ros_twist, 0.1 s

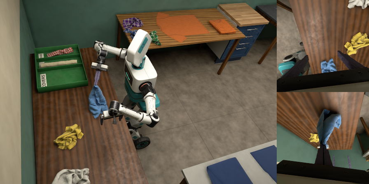R 435 27 271, 38 65 -65, -86 51 0, 1. L 407 390 235, 0 -22 -97, 100 -1 0, 128. Base. Camera 686 1254 1606, -31 -59 -74, -93 34 12

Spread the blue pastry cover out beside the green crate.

right_twist: {linear: {x: -0.023, y: -0.076, z: -0.119}, angular: {x: -0.18, y: 0.14, z: 0.03}}
right_gripper: {position: 0.000}
left_twist: {linear: {x: 0.000, y: -0.024, z: -0.018}, angular: {x: 0.11, y: 0.01, z: 0.00}}
left_gripper: {position: 0.128}
cmd_vel: {linear: {x: 0.000, y: 0.000}, angular: {z: 0.00}}
